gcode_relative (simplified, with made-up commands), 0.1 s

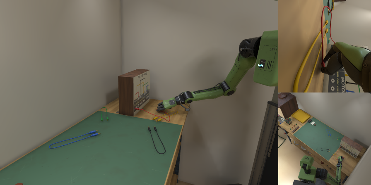R 512 -415 10, 56 -61 -56, 79 60 14, 5, tips 11 32 124, 16 61 125, 6 43 74, -10 40 66. Base. Camera 781 705 478, -10 -95 -28, -99 11 1

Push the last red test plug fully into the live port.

G91 G1 X-0.2 Y0.4 Z-0.6 A0.0 B0.0 C0.0 S0.0
M100 (index) 0.0 -0.9 0.0
